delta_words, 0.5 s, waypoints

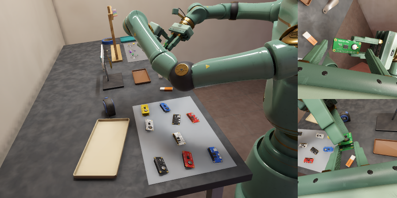R 54 331 961, -71 54 -45, -53 2 85, 30. L 23 321 934, 43 67 61, 61 -71 35, 88. Camera 537, -5 53 85, 100 9 0

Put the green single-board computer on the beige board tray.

R right 3 down 6 near 3 tipaway 4 cw 5 tipright 4 close 10 L right 3 down 12 away 4 tipnear 2 cw 2 tipleft 7
